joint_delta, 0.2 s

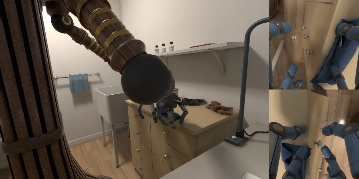R joints 81 46 -119 118 26 -83 -85, 530 -257 160, 25 -4 -97, -67 71 -21, 57, tips 0 -38 179, 38 0 178, 0 39 179, -38 0 179. L joints 19 56 -109 100 42 -79 -32, 527 -88 157, 19 -2 -98, 55 83 9, 139, tips 0 80 179, 79 0 179, 0 -79 179, -80 0 179. Torso joints 464. Base. Camera 0 -781 494, 48 86 -18, 86 -50 -7

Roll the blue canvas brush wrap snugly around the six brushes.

R495499502494501495499501t500500500i501500501m500500500r498502501 L498503506503510494498499t500498500i500500500m500500500r499500500
